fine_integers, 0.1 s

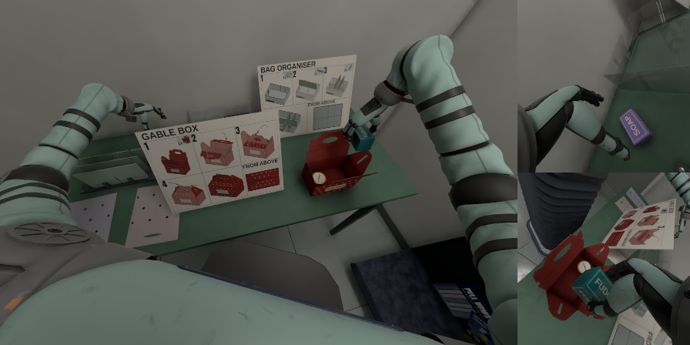R 522 -188 230, 12 -32 -94, -29 89 -34, 37, tips 13 14 104, 18 64 106, 3 64 105. L 519 550 133, 0 0 -100, -99 13 0, 81, tips 12 10 103, 18 -89 104, 3 -89 105. Base. Camera 94 18 609, 52 13 -84, 23 -97 -1
52189,-18765,23016,-4794,29887,-5261,3681,1281,1441,10450,1804,6395,10574,308,6369,10547,51855,55023,13292,20745,-23588,5,8060,1232,1001,10338,1788,-8948,10410,318,-8949,10548,0,0,0

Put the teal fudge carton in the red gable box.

51503,-19426,22691,-4857,30029,-5305,2183,1369,2740,10244,1767,5466,10434,324,5840,10426,51894,55011,13274,20741,-23586,-24,8060,1232,1025,10343,1783,-8952,10433,319,-8966,10545,-2,-2,-2
